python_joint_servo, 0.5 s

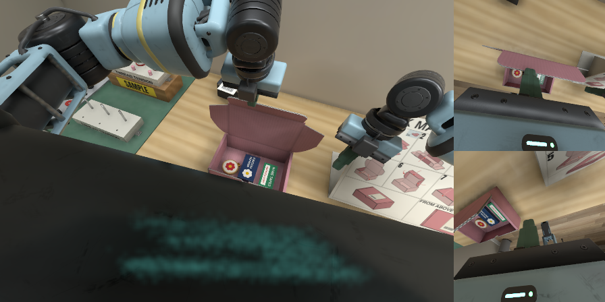R joints 80 46 -73 107 91 -93 79, 398 -196 180, -20 16 -97, -34 -94 -8, 0. L joints 97 23 -78 111 71 -98 80, 447 52 289, 33 -3 -94, -7 -100 1, 0. Torso joints 501. Base. Head 16 58. Camera 100 19 611, 51 14 -85, 27 -96 0
right.servo_j([1.404, 0.811, -1.281, 1.872, 1.591, -1.629, 1.370])
right.gripper.move(0.000)
left.servo_j([1.695, 0.410, -1.355, 1.938, 1.232, -1.708, 1.395])
left.gripper.move(0.000)
torso.move(0.501)
base.move(0.000, 0.000, 0.000)
head.move(0.271, 1.014)

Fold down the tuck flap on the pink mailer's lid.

right.servo_j([1.418, 0.785, -1.280, 1.821, 1.592, -1.639, 1.347])
right.gripper.move(0.001)
left.servo_j([1.564, 0.440, -1.477, 2.031, 1.082, -1.624, 1.484])
